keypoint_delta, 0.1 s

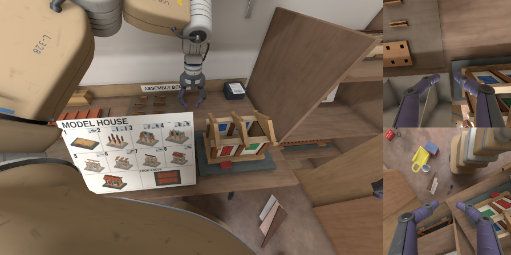R 383 263 47, -1 100 -1, -90 0 43, 34, tips 0 -25 146, 0 25 147. L -2 357 423, -4 100 0, 100 4 3, 27, tips 0 22 146, 0 -22 147. Base. Head 25 50. Camera 550, 0 77 64, 100 0 0

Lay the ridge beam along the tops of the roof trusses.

R500500500504500498496500502t500500500i500500500 L455516519497500502505501503t500500500i500500500 E499500
